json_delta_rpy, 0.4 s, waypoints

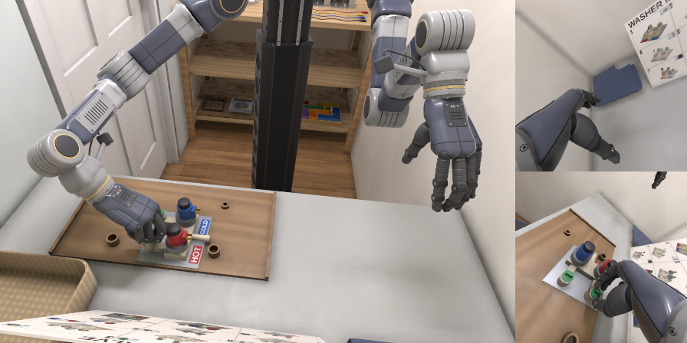R 476 -418 62, 1 0 -100, 31 95 0, 18, tips 15 32 125, 24 63 126, 7 67 126, -10 40 66, -22 39 59. L 582 81 256, 1 -1 -100, -100 2 -1, 96, tips 15 12 123, 21 -106 124, 4 -106 125, -13 -107 122, -28 -104 102. Base. Camera 965 -286 657, -73 15 -67, 17 99 4

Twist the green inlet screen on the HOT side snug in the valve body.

{"right": {"position": {"x": -1.9, "y": -3.3, "z": 0.1}, "rotation": {"roll": 0.1, "pitch": 0.1, "yaw": 0.5}, "grip": 0.18, "thumb": {"thumb_x": -0.1, "thumb_y": 0.1, "thumb_z": 0.0}, "index": {"index_x": 0.0, "index_y": 0.1, "index_z": 0.0}, "middle": {"middle_x": 0.5, "middle_y": -3.5, "middle_z": 0.1}, "ring": {"ring_x": 0.0, "ring_y": -0.4, "ring_z": -0.7}, "little": {"little_x": 0.3, "little_y": 0.0, "little_z": 0.1}}, "left": {"position": {"x": -0.1, "y": -0.3, "z": 0.0}}, "base": {"forward": -0.1, "left": -0.1, "turn_left": 0.0}}
